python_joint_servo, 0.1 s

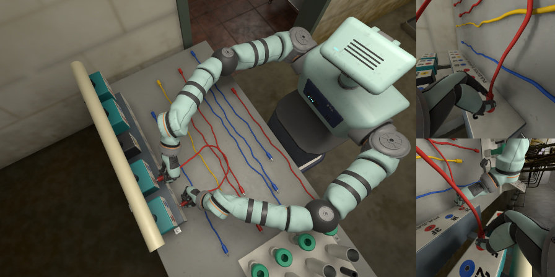R joints 116 35 -78 45 125 -61 -58, 771 -42 205, 66 -11 -74, 0 99 -14, 2, tips 14 30 104, 13 51 105, 6 38 52. L joints 102 38 -81 59 108 -42 -55, 756 48 53, 66 11 -74, 0 99 15, 2, tips 14 -29 104, 13 -50 105, 5 -38 52. Torso joints 128. Base. Camera 691 142 912, -15 -30 -94, -87 49 -2
right.servo_j([2.020, 0.616, -1.354, 0.779, 2.175, -1.060, -1.020])
right.gripper.move(0.002)
right.move_thumb(0.014, 0.030, 0.104)
right.move_index(0.013, 0.051, 0.105)
right.move_middle(0.006, 0.038, 0.052)
left.servo_j([1.774, 0.666, -1.421, 1.033, 1.881, -0.726, -0.958])
left.gripper.move(0.002)
left.move_thumb(0.014, -0.029, 0.104)
left.move_index(0.013, -0.050, 0.105)
left.move_middle(0.005, -0.038, 0.052)
torso.move(0.128)
base.move(0.000, 0.000, 0.000)

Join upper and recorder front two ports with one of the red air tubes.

right.servo_j([2.014, 0.575, -1.336, 0.692, 2.192, -1.079, -1.068])
right.gripper.move(0.000)
right.move_thumb(0.016, 0.051, 0.095)
right.move_index(0.017, 0.030, 0.095)
left.servo_j([1.765, 0.637, -1.399, 0.969, 1.909, -0.742, -1.010])
left.gripper.move(0.000)
left.move_thumb(0.016, -0.051, 0.095)
left.move_index(0.017, -0.028, 0.095)
